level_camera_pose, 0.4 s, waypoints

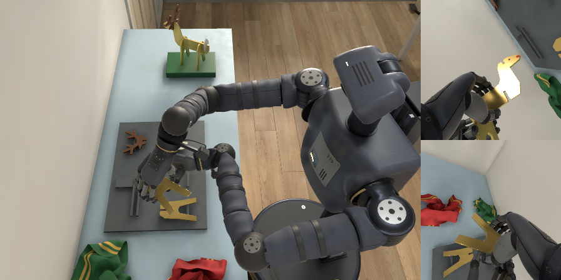R -135 902 487, 3 100 6, -64 6 -77, 62, tips 15 8 124, 21 85 125, 4 85 125, -12 83 122, -27 82 109. L -167 946 524, -64 8 -76, 76 -4 -65, 44, tips 15 -16 124, 20 -76 126, 4 -75 125, -13 -75 121, -28 -71 109. Base. Camera 1153, 0 81 59, 100 0 0
R466725372503600506436506423062t500500500i500500500m500500500r500500500l500500500 L458736381436508424576496435044t500500500i500500500m500500500r500500500l500500500 B500500500

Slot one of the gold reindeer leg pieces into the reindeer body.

R465725373503600506436506423047t500505500i500497500m500498500r500499500l500499500 L458737381435508424576496435030t501473493i500516497m500508498r500503500 B500500501
